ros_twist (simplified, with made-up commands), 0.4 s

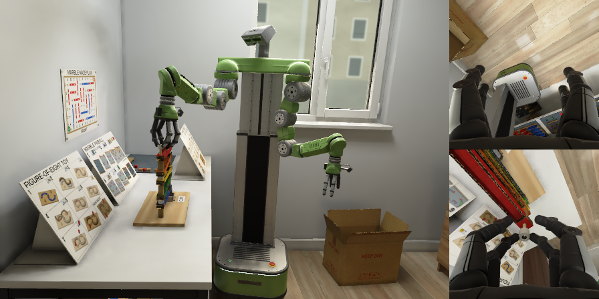R 722 -358 1084, 13 -6 -99, 45 89 1, 35, tips 18 -26 147, 18 25 146, -18 16 149, -18 -16 149. L 246 397 785, 0 0 -100, 91 -41 0, 126, tips 18 74 147, 18 -74 147, -18 -74 147, -18 74 147. Base. Camera 1944 21 1350, -97 -11 -22, -12 99 4

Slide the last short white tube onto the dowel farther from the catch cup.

right_twist: {linear: {x: 0.000, y: 0.000, z: -0.028}, angular: {x: 0.00, y: 0.00, z: 0.00}}
right_gripper: {position: 0.036}
right_thumb: {thumb_x: 0.000, thumb_y: 0.000, thumb_z: 0.000}
right_index: {index_x: 0.000, index_y: 0.000, index_z: 0.000}
right_middle: {middle_x: 0.000, middle_y: 0.000, middle_z: 0.000}
right_ring: {ring_x: 0.000, ring_y: 0.000, ring_z: 0.000}
left_twist: {linear: {x: 0.000, y: 0.000, z: 0.000}, angular: {x: 0.00, y: 0.00, z: 0.00}}
left_gripper: {position: 0.126}
left_thumb: {thumb_x: 0.000, thumb_y: 0.000, thumb_z: 0.000}
left_index: {index_x: 0.000, index_y: 0.000, index_z: 0.000}
left_middle: {middle_x: 0.000, middle_y: 0.000, middle_z: 0.000}
left_ring: {ring_x: 0.000, ring_y: 0.000, ring_z: 0.000}
cmd_vel: {linear: {x: 0.000, y: 0.000}, angular: {z: 0.000}}
